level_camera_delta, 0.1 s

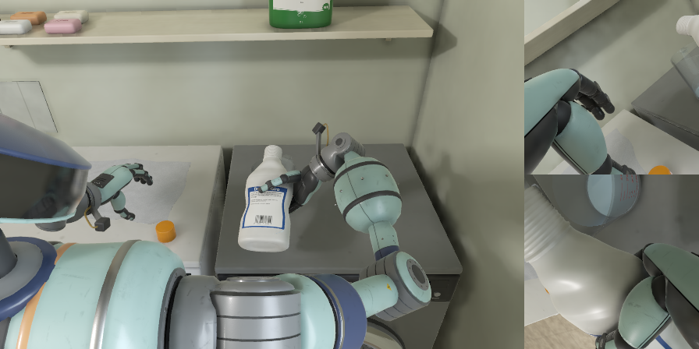R -12 607 746, -96 13 -24, 6 96 27, 55, tips 10 15 124, 21 85 126, 4 85 126, -12 85 121. L -294 579 715, 19 87 46, -33 50 -80, 71, tips 15 -4 124, 21 -90 125, 4 -90 125, -13 -90 122. Camera 775, -2 59 81, 100 3 0

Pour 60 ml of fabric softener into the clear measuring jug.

R500502502515500498485t507533492i499478497m500484497r500494500 L500500499500500500499t500500500i500500500m500500500r500500500
